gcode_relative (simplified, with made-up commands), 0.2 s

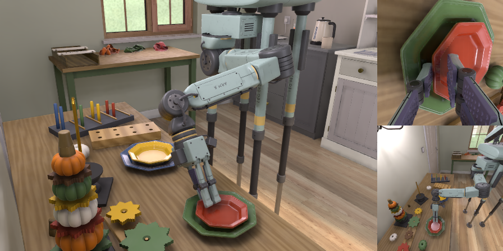R 691 420 37, 4 57 -82, 6 82 57, 19. Base. Camera 1159 877 499, -61 -69 -38, -75 66 0

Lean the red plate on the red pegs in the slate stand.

G91 G1 X0.0 Y0.0 Z0.0 A0.0 B0.0 C0.0 S0.3
